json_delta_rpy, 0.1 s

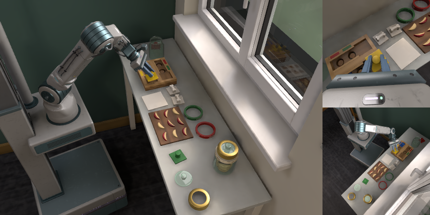R 540 -3 96, 52 -37 -77, -61 -79 -3, 23. Base. Camera 26 -1118 1079, 32 63 -71, 89 -46 -1

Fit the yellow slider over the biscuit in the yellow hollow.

{"arm": {"position": {"x": 0.7, "y": 3.9, "z": -3.9}, "grip": 0.15}}
